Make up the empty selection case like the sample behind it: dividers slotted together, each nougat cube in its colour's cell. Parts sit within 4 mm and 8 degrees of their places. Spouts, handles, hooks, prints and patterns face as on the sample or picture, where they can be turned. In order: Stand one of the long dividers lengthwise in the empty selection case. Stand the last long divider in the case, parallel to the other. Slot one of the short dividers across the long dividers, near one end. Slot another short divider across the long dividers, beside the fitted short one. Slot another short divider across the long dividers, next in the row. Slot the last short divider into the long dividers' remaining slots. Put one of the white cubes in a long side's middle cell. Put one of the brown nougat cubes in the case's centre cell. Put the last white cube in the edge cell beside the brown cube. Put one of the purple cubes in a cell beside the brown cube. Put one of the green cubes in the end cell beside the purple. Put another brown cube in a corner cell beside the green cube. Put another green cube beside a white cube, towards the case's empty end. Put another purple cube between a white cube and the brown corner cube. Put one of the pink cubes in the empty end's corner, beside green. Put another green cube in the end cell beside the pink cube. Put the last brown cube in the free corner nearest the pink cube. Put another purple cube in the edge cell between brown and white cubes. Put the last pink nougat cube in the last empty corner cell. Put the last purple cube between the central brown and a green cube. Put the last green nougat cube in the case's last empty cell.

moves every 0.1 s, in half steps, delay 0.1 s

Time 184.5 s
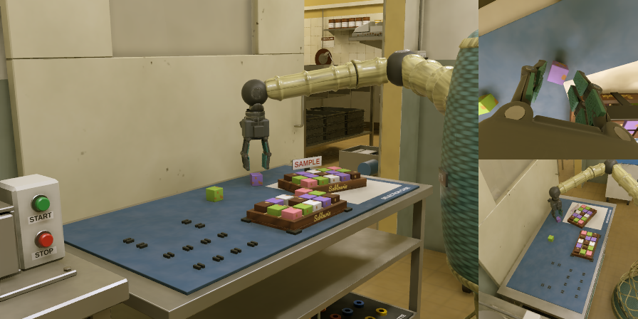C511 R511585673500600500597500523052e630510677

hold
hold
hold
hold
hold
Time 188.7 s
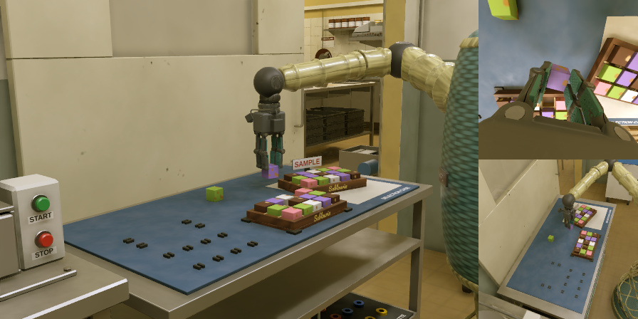C511 R521575624500600501584500554035e629504676

R524502375498474499500e451460485
R523504376497476501500e444452481
R521504380498478499500e435444474
R520506386498482499500e432446470
R515510408498490499500e443460476
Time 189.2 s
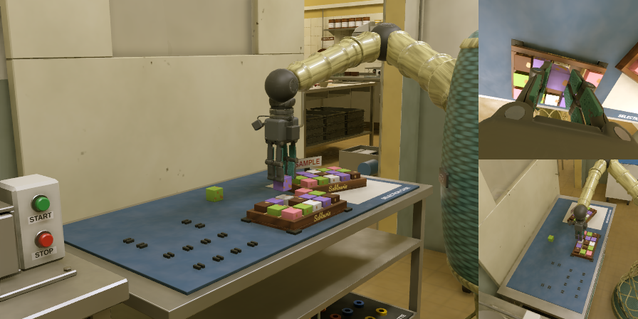C511 R527576591500600502570499572035e614490670

R511512438498494499500
R506512467
R501510485
R501506494497500501500
hold
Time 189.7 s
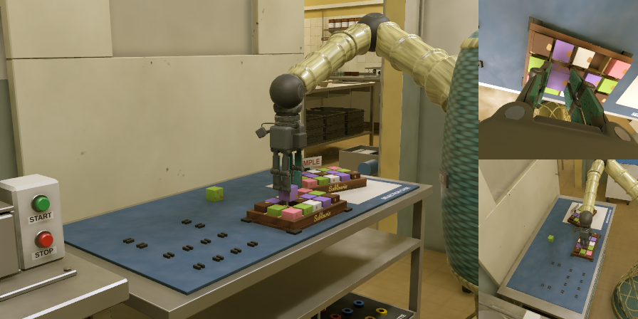C511 R529579579500600501566499575035e603483665

hold
hold
hold
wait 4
R499498497
hold
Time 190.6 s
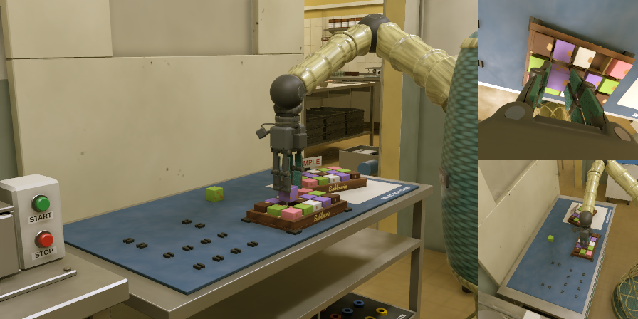C511 R529579579500600500566500575035e603484666

R499498497
hold
hold
R501510498
R499522497
R497532496
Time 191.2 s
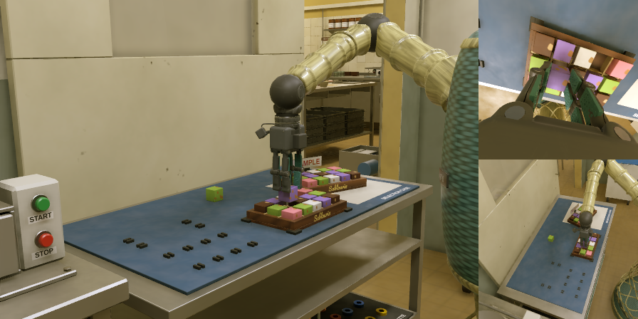C511 R529579578500600500566500575035e603483665

R498536499
R502528501
R502516501500500500517
R501506498
R499502497
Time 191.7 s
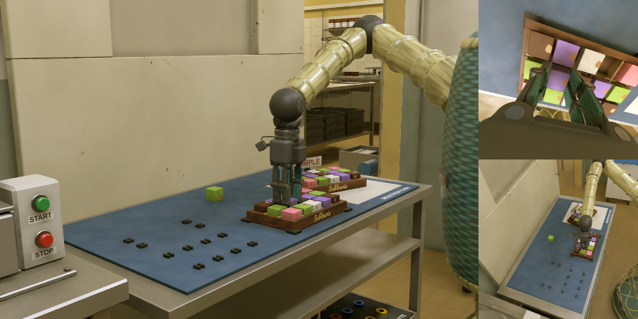C511 R529587578500600500566500575036e599485665

hold
hold
hold
R495488504e507506504
R486478513
R465474536
